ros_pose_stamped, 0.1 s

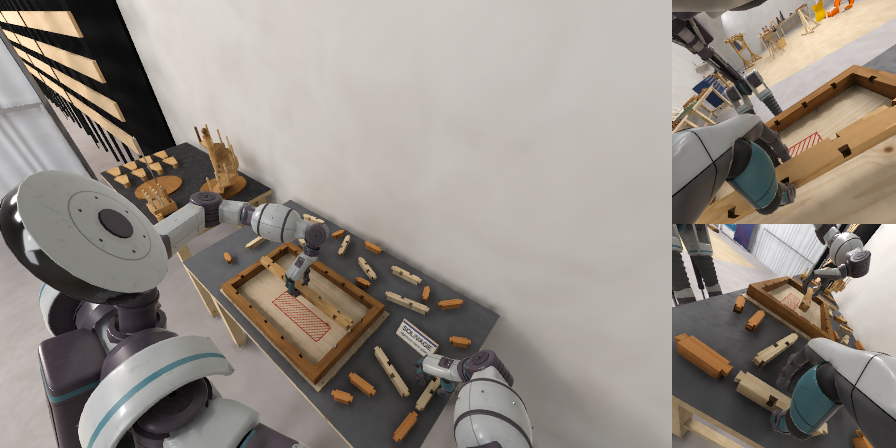R 616 -449 821, -1 1 -100, 0 100 1, 37, tips 21 29 153, 33 86 155, 9 86 154. L 574 139 874, 1 -1 -100, 100 3 1, 28, tips 21 -34 152, 34 -82 154, 9 -82 154. Base. Camera 135 -567 1848, 53 57 -63, 69 -72 -6
right_pose: {position: {x: 0.6165, y: -0.4488, z: 0.8206}, orientation: {x: 0.001, y: -1.000, z: -0.003, w: 0.003}}
right_gripper: {position: 0.0365}
right_thumb: {thumb_x: 0.0214, thumb_y: 0.0295, thumb_z: 0.1532}
right_index: {index_x: 0.0335, index_y: 0.0863, index_z: 0.1546}
right_middle: {middle_x: 0.0088, middle_y: 0.0864, middle_z: 0.1544}
left_pose: {position: {x: 0.5744, y: 0.1390, z: 0.8735}, orientation: {x: 0.696, y: 0.718, z: 0.000, w: 0.010}}
left_gripper: {position: 0.0278}
left_thumb: {thumb_x: 0.0214, thumb_y: -0.0339, thumb_z: 0.1525}
left_index: {index_x: 0.0337, index_y: -0.0816, index_z: 0.1543}
left_middle: {middle_x: 0.0091, middle_y: -0.0825, middle_z: 0.1539}
base: {forward: 0.0000, left: 0.0000, turn_left: 0.000}

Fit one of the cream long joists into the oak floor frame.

right_pose: {position: {x: 0.6165, y: -0.4488, z: 0.8106}, orientation: {x: 0.001, y: -1.000, z: -0.003, w: 0.002}}
right_gripper: {position: 0.0364}
right_thumb: {thumb_x: 0.0216, thumb_y: 0.0295, thumb_z: 0.1534}
right_index: {index_x: 0.0336, index_y: 0.0867, index_z: 0.1548}
right_middle: {middle_x: 0.0088, middle_y: 0.0859, middle_z: 0.1543}
left_pose: {position: {x: 0.5751, y: 0.1398, z: 0.8645}, orientation: {x: 0.696, y: 0.718, z: 0.000, w: 0.010}}
left_gripper: {position: 0.0132}
left_thumb: {thumb_x: 0.0232, thumb_y: -0.0549, thumb_z: 0.1464}
left_index: {index_x: 0.0324, index_y: -0.0703, index_z: 0.1512}
left_middle: {middle_x: 0.0082, middle_y: -0.0716, middle_z: 0.1500}
base: {forward: 0.0001, left: 0.0001, turn_left: 0.000}
